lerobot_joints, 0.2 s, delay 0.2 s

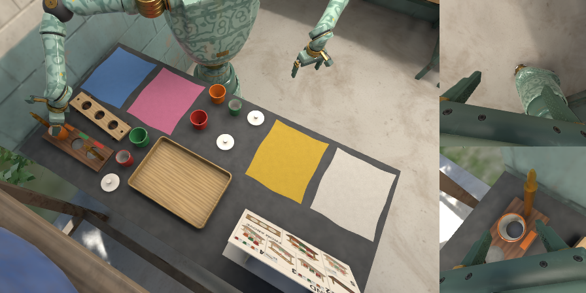R joints 86 108 -110 89 -144 64 -102, 214 -781 105, -1 -57 -82, -100 4 -1, 79. L joints 40 73 -53 127 99 -101 82, 343 332 85, 0 0 -100, 0 -100 0, 110. Torso joints 338. Base. Camera 935 -290 1035, -37 12 -92, 35 93 -2
{"right_j1.pos": 85.6, "right_j2.pos": 107.5, "right_j3.pos": -110.1, "right_j4.pos": 88.9, "right_j5.pos": -144.4, "right_j6.pos": 63.9, "right_j7.pos": -102.2, "right_grip.pos": 72, "left_j1.pos": 40.3, "left_j2.pos": 73.4, "left_j3.pos": -53.3, "left_j4.pos": 127.4, "left_j5.pos": 99.1, "left_j6.pos": -101.3, "left_j7.pos": 81.6, "left_grip.pos": 100, "t1.pos": 338.2, "forward.pos": 0.0, "left.pos": 0.0, "turn_left.pos": 0.0}

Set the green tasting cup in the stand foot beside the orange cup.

{"right_j1.pos": 84.5, "right_j2.pos": 109.3, "right_j3.pos": -106.4, "right_j4.pos": 91.5, "right_j5.pos": -145.1, "right_j6.pos": 67.3, "right_j7.pos": -104.4, "right_grip.pos": 72, "left_j1.pos": 40.3, "left_j2.pos": 73.5, "left_j3.pos": -53.3, "left_j4.pos": 127.4, "left_j5.pos": 99.1, "left_j6.pos": -101.2, "left_j7.pos": 81.5, "left_grip.pos": 100, "t1.pos": 338.1, "forward.pos": -0.1, "left.pos": 0.0, "turn_left.pos": 0.0}
